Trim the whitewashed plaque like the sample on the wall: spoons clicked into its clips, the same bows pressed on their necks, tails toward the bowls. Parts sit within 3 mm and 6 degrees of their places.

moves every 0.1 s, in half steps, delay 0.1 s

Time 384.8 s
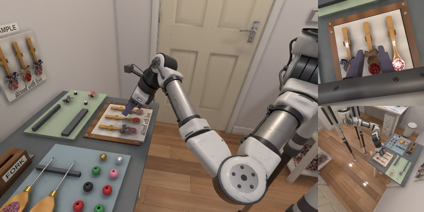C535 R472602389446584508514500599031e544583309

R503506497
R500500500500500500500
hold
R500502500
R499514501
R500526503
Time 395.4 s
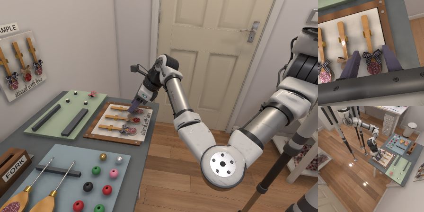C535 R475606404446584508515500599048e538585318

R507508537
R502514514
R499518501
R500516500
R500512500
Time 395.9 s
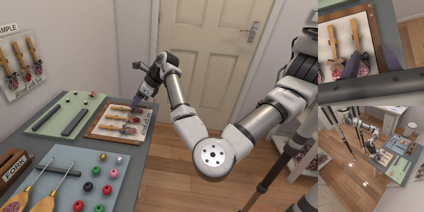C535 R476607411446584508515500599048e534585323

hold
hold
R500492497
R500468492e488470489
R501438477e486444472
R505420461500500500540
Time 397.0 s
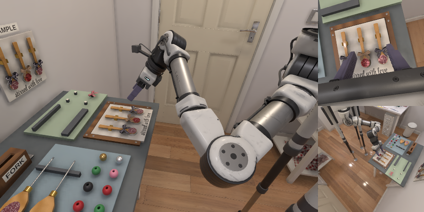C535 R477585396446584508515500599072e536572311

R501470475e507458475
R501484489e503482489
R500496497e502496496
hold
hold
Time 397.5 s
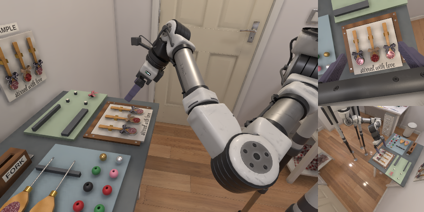C535 R478578389446584508515500599110e539564305

hold
hold
hold
hold
hold
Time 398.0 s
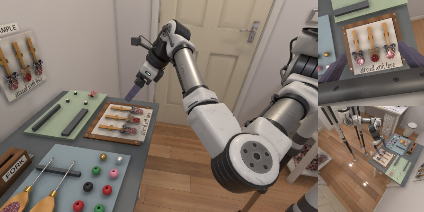C535 R478578389446584508515500599110e538564305

hold
hold
hold
hold
hold
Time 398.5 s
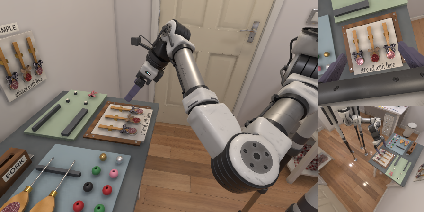C535 R478578389446584508515500599110e538564305

done
